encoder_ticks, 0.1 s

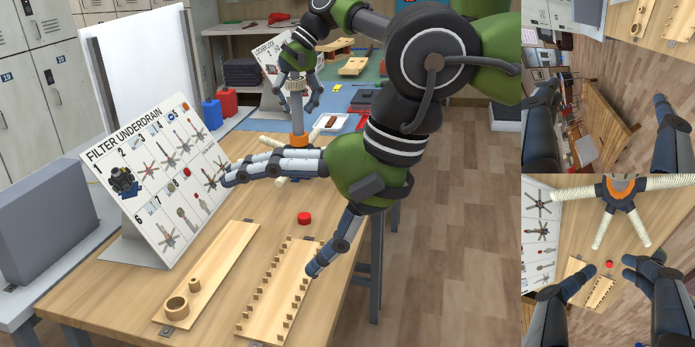R joints 39 -5 109 41 -83 125, 427 -384 241, 6 11 -99, -93 -36 -9, 35, tips 0 -25 144, 12 27 146, -12 27 146. L joints 1 -40 141 0 -84 -1, 355 225 316, 83 1 -56, -56 0 -83, 126, tips 0 75 145, 12 -74 147, -12 -74 147. Torso joints 824. Base. Camera 257 630 590, 24 -86 -45, -97 -22 -10
2487,1986,3294,2511,1105,3466,35,0,-25,144,12,27,146,-12,27,146,2058,1589,3648,2048,1090,2041,126,0,75,145,12,-74,147,-12,-74,147,824,0,0,2048

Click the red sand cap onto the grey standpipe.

2397,1928,3224,2516,1183,3346,42,0,-30,146,12,29,146,-12,29,147,2059,1589,3648,2048,1090,2040,126,0,75,145,12,-74,147,-12,-74,147,824,0,0,2048
